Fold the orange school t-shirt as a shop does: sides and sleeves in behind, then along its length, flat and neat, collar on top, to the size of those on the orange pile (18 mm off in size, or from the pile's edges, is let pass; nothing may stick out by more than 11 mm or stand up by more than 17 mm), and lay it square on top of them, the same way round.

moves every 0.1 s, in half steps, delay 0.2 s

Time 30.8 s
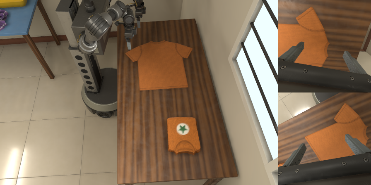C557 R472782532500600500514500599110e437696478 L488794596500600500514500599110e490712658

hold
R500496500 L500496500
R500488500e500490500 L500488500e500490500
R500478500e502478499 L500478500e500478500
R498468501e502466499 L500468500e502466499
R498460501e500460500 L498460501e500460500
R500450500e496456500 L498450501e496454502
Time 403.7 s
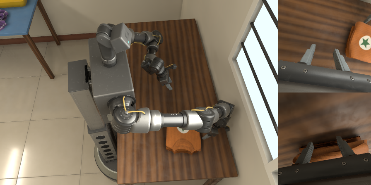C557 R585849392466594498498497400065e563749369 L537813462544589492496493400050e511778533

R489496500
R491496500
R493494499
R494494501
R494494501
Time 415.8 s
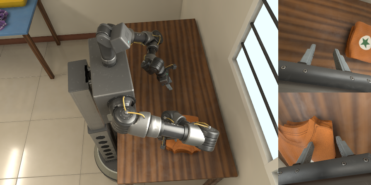C557 R532843378524597501403524503062e562748347 L537813461544589492496493400050e511778533

R511500500
R511500500500500500497
R511500500
R509500500e496502482
R509500500e493508479
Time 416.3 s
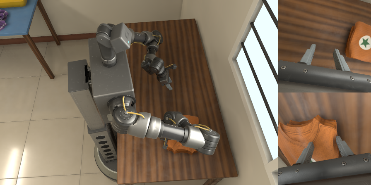C557 R535843378524597501403524503059e562747343 L537813461544589492496493400050e511778533

R509500500e493510479
R506500499e496504486
R505500498e496500491
hold
hold
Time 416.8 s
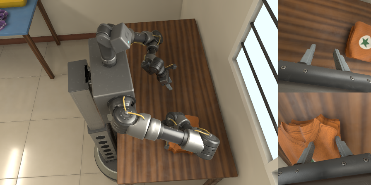C557 R537843378524597501403524503059e561748338 L537813461544589492496493400050e511778533

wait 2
R500496500500500500505
R498494501500500500509
R498492501
R498490501500500500511
R498486501
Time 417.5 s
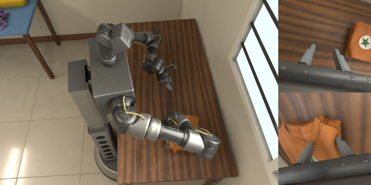C557 R537842378524597501403524503068e561748338 L537813461544589492496493400050e511777533

R500484500500500500503
R500482500
R499480498
R497476499
R500474500
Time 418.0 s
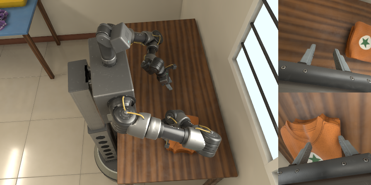C557 R537839378524597501403524503076e562745340 L537813461544589492496493400050e511777533

R500476500
R500478500
R498480501e510474517
R500482500e508472518
Re506480513
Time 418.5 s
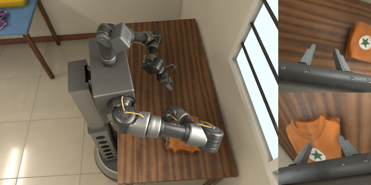C557 R537832378524597501403524503076e564739342 L537813461544589492496493400050e511777533

R501496502
hold
R500500500
R502500499500500500497
R512498501500500504500
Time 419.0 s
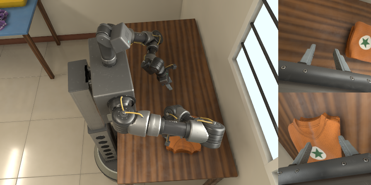C557 R537830378524597501403524503076e565735346 L537813461544589492496493400050e511778533

R522496505500500509496
R532496508499500513500
R537496510500500515496
R538494511500500515500
R540494511498500516496
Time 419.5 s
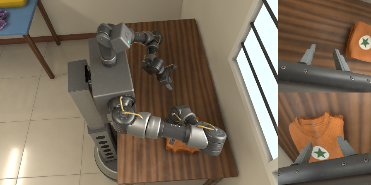C557 R542829379517599500401517503065e564732338 L537813461544589492496493400050e511778533

R542496512499500518500
R545498513500500520497
R544500511498500521500
R542502512498500521500
R541504514500500520500
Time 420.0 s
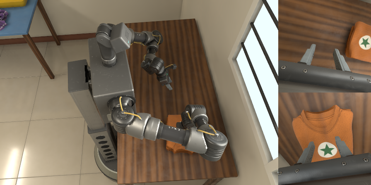C557 R554829382500600500400500503058e563728331 L537813462544589492496493400050e511778533

R541506514500500520500
R541508512498500521500
R538510511498500521500
R535512510500500520500
R533514509499500518500
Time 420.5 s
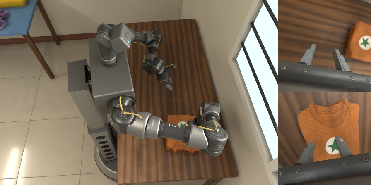C557 R565830385480598499402481503058e564728336 L537813461544589492496493400050e511778533

R529516511498500516500
R524518509499500513500
R520520506499500512500
R519518507498500510500
R513520505500500509500
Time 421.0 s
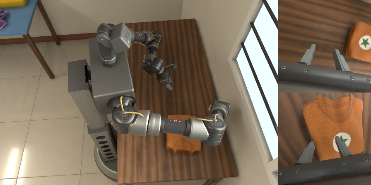C557 R573834388465594498406465503058e566733348 L537813462544589492496493400050e511778533

R511522504500500509500
R508522503
R506522504499500503500
R503520501499500503500
R503518501499500503500
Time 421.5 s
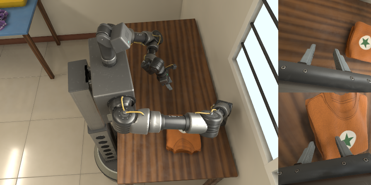C557 R576840389458591498409458504058e566738359 L537813462544589492496493400050e511778533

R501518502501500502500
R500516500
hold
R500502500
hold
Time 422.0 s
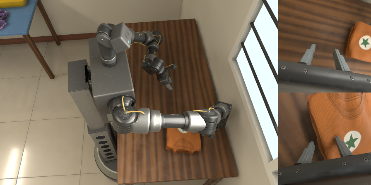C557 R576845390456590498410457504058e565743364 L537813462544589492496493400050e511778533

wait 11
R498500501
R497500503
R496500506
R494500507
R493500508499500498500
R493500508
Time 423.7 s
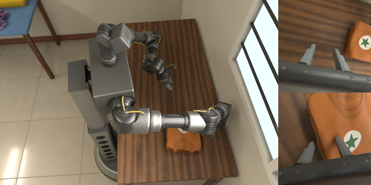C557 R576845390457590498410457504058e565743364 L537813461544589492496493400050e511778533

R492500506500500496500
R490500502501500493500
R489498500500500491500
R489498500500500489500e503484472
R489496500501500487500
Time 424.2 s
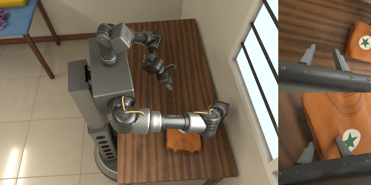C557 R574845392460592498408460504058e565742361 L537813462544589492496493400050e511778533

R489496500502500484500
R491496500502500484500
R491498500501500487500
R492498501502500490500
R492498501501500493500
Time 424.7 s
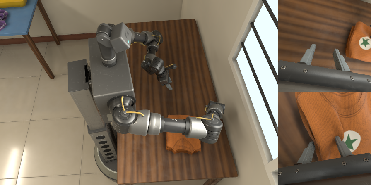C557 R571844392472596498404472503058e565739352 L537813462544589492496493400050e511778533

R492498501500500496500
R491500500500500496500
R491500500
hold
R496500500
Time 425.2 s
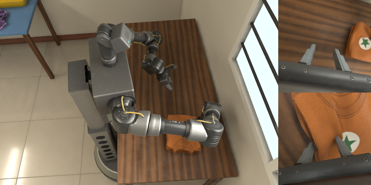C557 R569844392478598498402478503058e565738348 L537813462544589492496493400050e511778533

hold
hold
hold
R502500499
R504500500
R506500499
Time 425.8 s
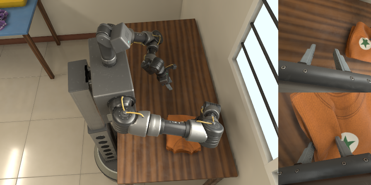C557 R568844392479598499402479503058e565738348 L537813461544589492496493400050e511778533

R509500500
R509500500
R511500500
R513500499
R511500500501500502500
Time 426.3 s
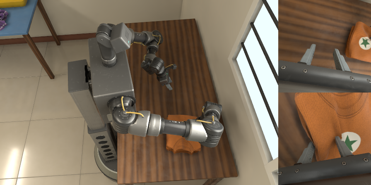C557 R570844392479598499402479503058e565738349 L537813461544589492496493400050e511778533

R511498500
R509498500
R509496500
R507492501
R504486500
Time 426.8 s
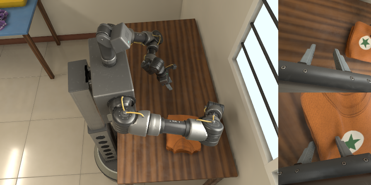C557 R573844392478597499403478503058e565738350 L537813461544589492496493400050e511778533

R503482501
R502476499
R499474498
R499474498
R500478500
